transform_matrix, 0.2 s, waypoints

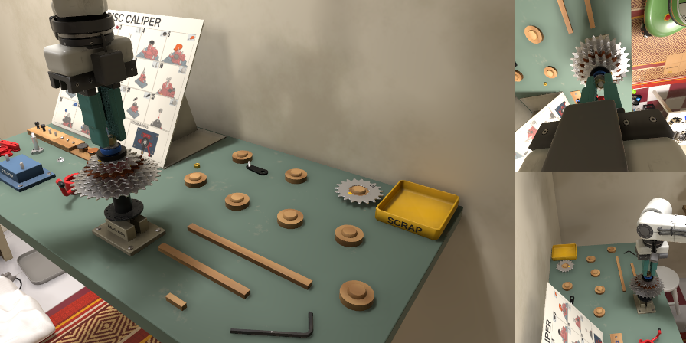R 580 205 171, 0 0 -100, -99 -13 0, 16. Base. Camera 363 -317 395, 60 63 -48, 71 -70 -2
matrix: 0.132 -0.991 0.003 0.580 -0.991 -0.132 0.000 0.205 0.001 -0.003 -1.000 0.171; gripper: 0.016
base: 0.000 0.000 0.000

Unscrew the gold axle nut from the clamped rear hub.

matrix: 0.617 -0.787 0.002 0.580 -0.787 -0.617 0.001 0.207 0.001 -0.002 -1.000 0.171; gripper: 0.000
